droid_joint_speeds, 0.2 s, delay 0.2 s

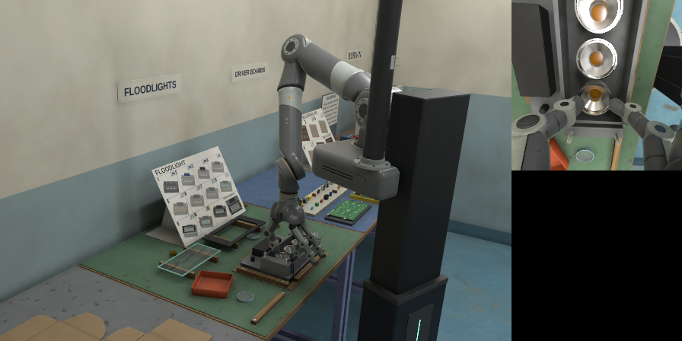R joints 5 67 28 141 57 -40 133, 275 134 82, -1 1 -100, -92 -40 0, 35, tips 0 -30 176, 30 118 162, 0 28 178, -30 119 162. Torso joints 989. Base. Camera -852 1114 830, 76 -57 -31, -59 -81 4

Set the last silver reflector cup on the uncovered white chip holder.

[0.00, -0.06, 0.02, 0.04, 0.03, 0.03, -0.01, 0.74, 0.000, 0.000, 0.000, 0.000, 0.000, 0.000, 0.000, 0.000, 0.000, 0.000, 0.000, 0.000, 0.001, 0.000, 0.000, 0.00]
